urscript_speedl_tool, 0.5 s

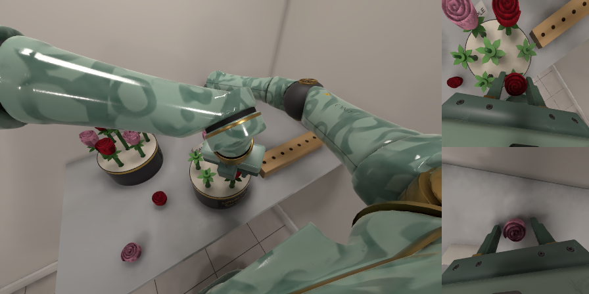R -28 488 555, -11 99 10, 63 -1 78, 64. L 33 339 221, 10 96 26, 94 0 -34, 41. Base. Camera 508, 0 76 65, 100 0 0

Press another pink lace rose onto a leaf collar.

speedl(in_tool([0.000, 0.000, -0.004, -0.01, -0.01, 0.00]), a=5) # right
rq_move(168) # right
speedl(in_tool([0.002, -0.001, -0.008, 0.00, 0.00, 0.00]), a=5) # left
rq_move(129) # left
set_base([0.000, 0.000, 0.000])
